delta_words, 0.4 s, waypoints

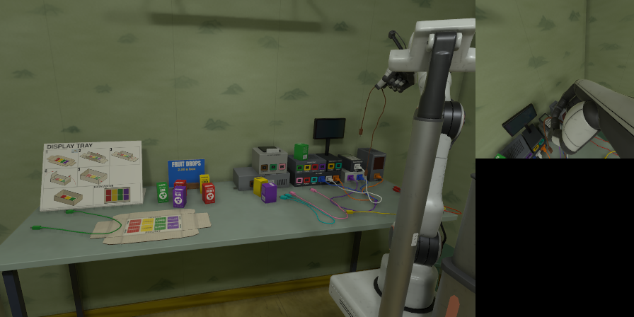R 625 48 1322, -45 72 53, 76 0 65, 0, tips 23 57 154, 27 73 157, 9 64 88, -14 61 79, -31 59 72. Base. Camera 1391, 0 27 96, 100 -1 0

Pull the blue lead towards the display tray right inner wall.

R right 0t502506498i501494497m500500500r499499500l500500500 B500500500
